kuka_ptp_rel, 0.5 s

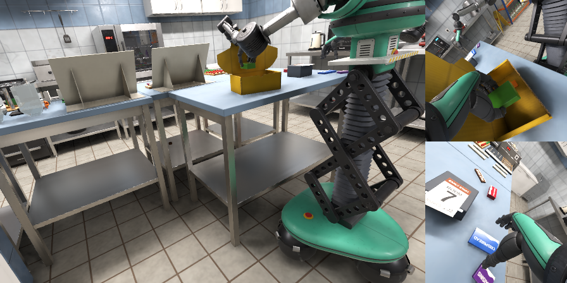R joints -15 54 29 105 53 -68 8, 425 -522 966, 1 -1 -100, 98 -20 1, 94, tips 15 -8 124, 22 102 125, 4 101 125, -13 102 122, -28 99 105. L joints 57 28 -38 73 88 -102 -75, 501 135 1004, -2 -1 -100, 34 94 -2, 43, tips 16 -16 124, 21 -74 125, 3 -73 125, -13 -73 122, -28 -70 109. Torso joints 328. Base. Camera -406 992 1117, 77 -50 -40, -58 -81 -9

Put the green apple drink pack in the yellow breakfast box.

R: PTP_REL {A1 0.20, A2 -0.29, A3 0.24, A4 -0.61, A5 0.20, A6 0.18, A7 -0.56}
L: PTP_REL {A1 -0.15, A2 0.07, A3 0.05, A4 0.28, A5 -0.26, A6 0.37, A7 -0.26}
L: GRIP(28.1)
